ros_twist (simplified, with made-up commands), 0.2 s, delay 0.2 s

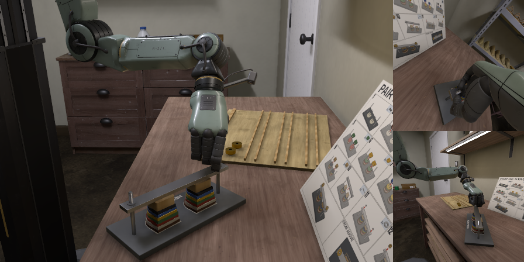R 559 -183 82, 0 0 -100, 17 -99 0, 10, tips 22 34 130, 24 75 131, 8 52 88, -13 48 78. Base. Camera 737 -925 452, -27 90 -35, 96 28 -2

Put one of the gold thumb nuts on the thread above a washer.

twist: {linear: {x: 0.000, y: 0.000, z: 0.029}, angular: {x: 0.00, y: 0.00, z: 0.00}}
gripper: {position: 0.013}
thumb: {thumb_x: 0.000, thumb_y: 0.000, thumb_z: 0.000}
index: {index_x: 0.000, index_y: 0.000, index_z: 0.000}
middle: {middle_x: 0.000, middle_y: 0.000, middle_z: 0.000}
ring: {ring_x: 0.000, ring_y: 0.000, ring_z: 0.000}
cmd_vel: {linear: {x: 0.000, y: 0.000}, angular: {z: 0.00}}
